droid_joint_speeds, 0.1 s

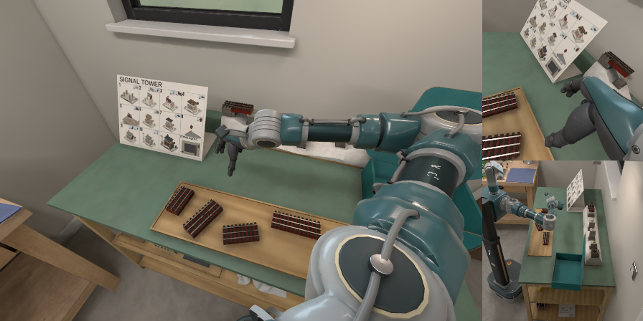R joints 78 92 -88 127 56 -48 74, 467 -309 157, 13 30 -94, 94 -34 2, 88, tips 15 -5 124, 24 98 126, 7 98 125, -10 40 66, -21 39 59. Torso joints 723. Base. Head -42 46. Camera 111 -60 606, 52 -46 -72, -67 -74 0

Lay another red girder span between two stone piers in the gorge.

[-0.24, -0.18, -0.11, 0.26, -0.22, 0.29, -0.15, 0.09, 0.000, 0.000, 0.000, 0.000, 0.000, 0.000, 0.000, 0.000, 0.000, 0.000, 0.000, 0.000, 0.000, 0.000, 0.000, 0.000, 0.000, 0.000, 0.00, 0.00, 0.00]
